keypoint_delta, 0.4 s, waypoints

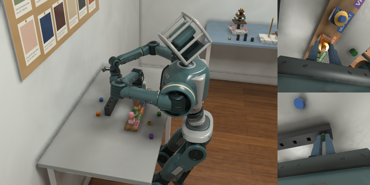R -162 1126 1812, 0 100 0, 21 0 98, 11. L -15 1125 1649, 0 100 0, 100 0 3, 27. Base. Camera 1208, 0 54 84, 100 0 0

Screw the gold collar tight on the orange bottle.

R500500500502500510498500490 L500500500515500500485500499 B500500500
